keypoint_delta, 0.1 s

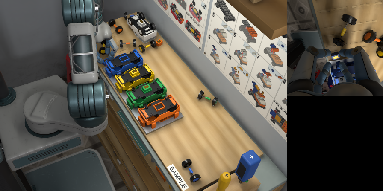R -162 1075 1087, 13 98 -14, 91 -17 -38, 41, tips 0 -30 157, 31 0 157, 0 30 157, -30 0 157. Base. Camera 1135, 0 78 63, 100 0 0

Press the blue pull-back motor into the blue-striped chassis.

R502512498495501503503500499i500500500m500500500r500500500 B500500500
